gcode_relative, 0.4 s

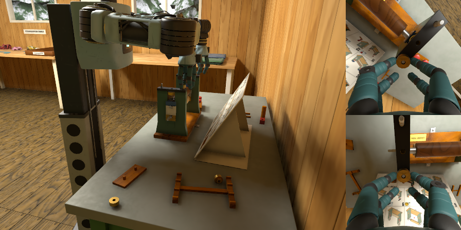R 362 -46 247, 0 0 -100, 28 96 0, 24, tips 19 -20 132, 19 21 132, -19 18 131, -19 -17 131. L 436 258 245, -1 0 -100, -44 90 0, 25, tips 18 20 130, 19 -21 131, -19 -17 130, -19 18 130. Base. Camera 327 -1010 481, -2 93 -36, 100 3 1

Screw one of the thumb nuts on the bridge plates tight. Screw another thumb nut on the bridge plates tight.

T1 G91 G1 X-4.6 Y-7.6 Z-0.9 A-0.1 B0.1 C-26.3 S5.9
T1 M100 (thumb) 0.0 19.7 -6.8
T1 M100 (index) 0.0 -27.9 -11.1
T1 M100 (middle) 0.0 -21.1 -10.9
T1 M100 (ring) 0.0 22.4 -11.4
T2 G91 G1 X1.8 Y-8.4 Z-0.5 A-0.3 B-0.3 C-26.2 S20.6
T2 M100 (thumb) 0.0 -0.9 -1.5
T2 M100 (index) 0.0 5.6 -1.7
T2 M100 (middle) 0.0 4.2 -1.1
T2 M100 (ring) 0.0 -4.2 -1.1
